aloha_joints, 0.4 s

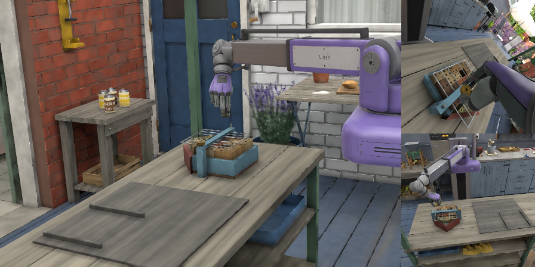R joints 32 86 267 25 -112 -136, 644 -295 177, 4 -1 -100, -30 95 -2, 18, tips 15 29 122, 24 62 123, 7 62 122, -8 29 64, -17 31 56. Torso joints 710. Base. Camera -116 1520 674, 41 -87 -28, -91 -42 -5
[0.556, 1.506, 0.267, 0.443, -1.953, -2.376, 0.20, 0.015, 0.029, 0.122, 0.024, 0.062, 0.123, 0.007, 0.062, 0.122, -0.008, 0.029, 0.064, -0.017, 0.031, 0.056, 0.710, 0.000, 0.000, 0.000]

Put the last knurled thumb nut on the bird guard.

[0.603, 1.475, 0.293, 0.420, -1.951, -2.418, 0.04, 0.017, 0.043, 0.118, 0.022, 0.056, 0.121, 0.006, 0.055, 0.120, -0.008, 0.028, 0.063, -0.017, 0.031, 0.057, 0.710, 0.000, 0.000, 0.000]
